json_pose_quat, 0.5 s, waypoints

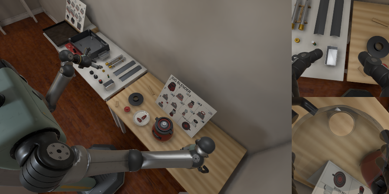R 556 -543 215, 1 -1 -100, -70 72 -1, 126, tips 0 -79 143, 23 64 146, 0 69 147, -23 64 146. L 508 307 375, 67 4 -74, 4 -100 -1, 53, tips 0 37 145, 23 -100 131, 0 -34 146, -23 -98 133. Base. Camera 235 -478 1131, 37 39 -84, 72 -69 0
{"right": {"position": [0.556, -0.543, 0.215], "rotation": [0.001, -0.375, 0.927, -0.007], "gripper": 0.126, "thumb": [0.000, -0.079, 0.143], "index": [0.023, 0.064, 0.146], "middle": [0.000, 0.069, 0.147], "ring": [-0.023, 0.064, 0.146]}, "left": {"position": [0.508, 0.307, 0.375], "rotation": [0.013, -0.932, -0.019, -0.361], "gripper": 0.053, "thumb": [0.000, 0.037, 0.145], "index": [0.023, -0.100, 0.131], "middle": [0.000, -0.034, 0.146], "ring": [-0.023, -0.098, 0.133]}, "base": [0.000, 0.000, 0.000]}

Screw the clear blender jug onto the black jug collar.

{"right": {"position": [0.665, -0.520, 0.388], "rotation": [-0.002, -0.375, 0.927, -0.006], "gripper": 0.116, "thumb": [0.000, -0.048, 0.152], "index": [0.023, 0.041, 0.148], "middle": [0.000, 0.052, 0.150], "ring": [-0.023, 0.042, 0.149]}, "left": {"position": [0.508, 0.308, 0.375], "rotation": [0.012, -0.932, -0.019, -0.361], "gripper": 0.054, "index": [0.023, -0.103, 0.129], "ring": [-0.023, -0.102, 0.129]}}
